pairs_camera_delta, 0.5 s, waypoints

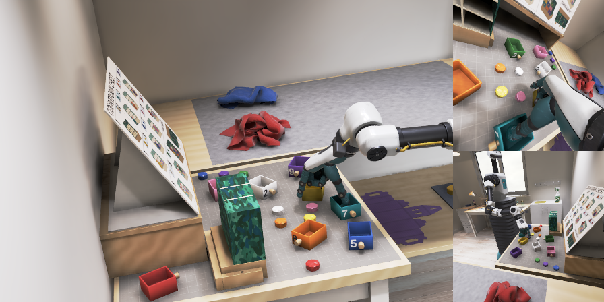R 227 108 1550, 12 91 40, -86 -11 50, 72, tips 15 -13 123, 16 105 124, 6 44 74, -10 40 66, -21 39 60. Base. Camera 772, -11 -91 -40

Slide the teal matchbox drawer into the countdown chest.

position x=-3 y=-22 z=-9 rotation rx=+0.1 ry=-0.1 rz=+0.0 grip=-1 thumb thumb_x=+0 thumb_y=+0 thumb_z=+0 index index_x=+0 index_y=+0 index_z=+0 middle middle_x=+0 middle_y=+0 middle_z=+1 ring ring_x=+0 ring_y=+0 ring_z=+0 little little_x=+1 little_y=+0 little_z=+0 | base forward=+0 left=+0 turn_left=+0.0
